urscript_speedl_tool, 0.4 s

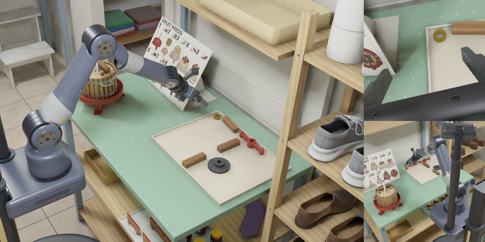R 78 1110 1679, 48 75 47, 71 -1 -71, 110. Base. Camera 2093, 1 59 81, 100 -2 0

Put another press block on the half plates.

speedl(in_tool([0.020, 0.187, 0.126, -0.41, 0.00, 0.47]), a=5)
rq_move(1)
set_base([0.000, 0.000, 0.000])
